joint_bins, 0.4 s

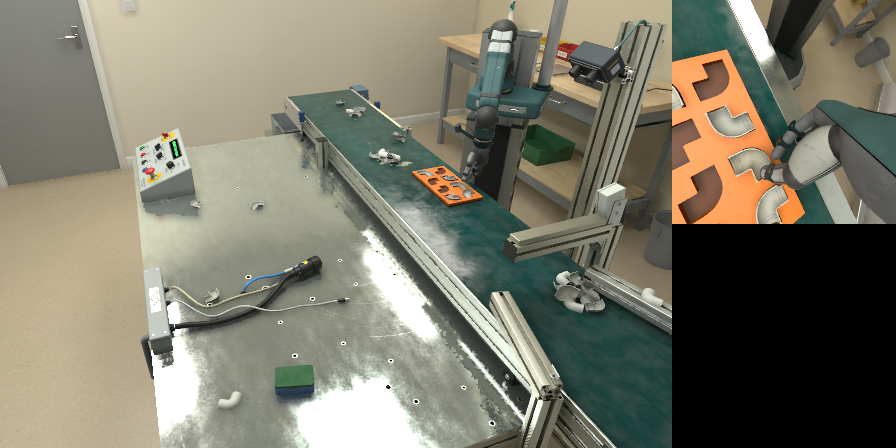R joints -10 51 81 54 -153, 633 68 935, 49 -19 -85, -82 23 -53, 5, tips 19 23 125, 21 45 119, 5 40 64. Torso joints 714. Base. Camera 2286 436 1774, -74 -41 -53, -48 88 0

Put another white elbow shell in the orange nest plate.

136 128 128 110 120 12 128 128 128 128 128 128 128 128 128 128 128 128 128
